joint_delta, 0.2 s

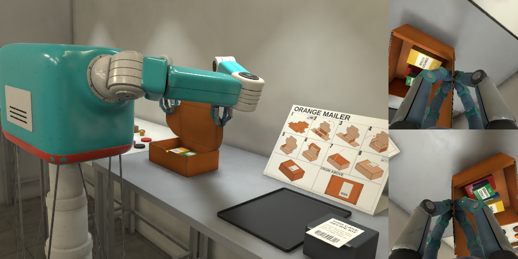R joints 71 45 -54 91 79 -93 -45, 524 -170 197, 13 12 -98, -22 97 8, 3, tips 0 -8 122, 8 0 122, 0 9 122, -7 0 122. L joints 71 34 -48 82 73 -98 -55, 543 136 194, 11 -12 -99, 33 94 -7, 2, tips 0 6 121, 8 0 121, 0 -9 121, -6 0 122. Torso joints 509. Base. Camera -454 -991 448, 70 68 -21, 71 -71 4

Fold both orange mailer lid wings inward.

R494507496547479507621497t500515490i481499487m500485491r518499488 L485506504557475497626498t500480485i474501479m500528478r531501473
